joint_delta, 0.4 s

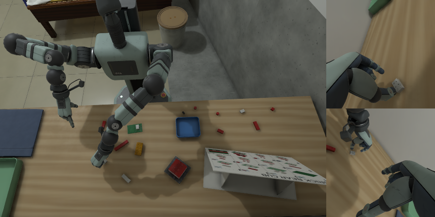R joints 161 46 63 126 75 -17 -13, 416 -201 195, 0 0 -100, 100 0 0, 61, tips 13 -11 103, 13 89 104, 5 37 62, -9 33 55. L joints 119 -3 54 69 28 -16 -46, 595 -104 46, 3 -4 -100, -70 71 -5, 22, tips 12 -16 104, 12 -63 106, 5 -37 62, -8 -34 55. Torso joints 535. Base. Camera 786 239 1037, -42 -3 -91, 2 100 -4

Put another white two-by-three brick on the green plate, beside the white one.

R499500500500500500500501t500500500i501500500m500500500r500500500 L497501498501498503499500t500500500i500500500m500500500r500500500 B500500500
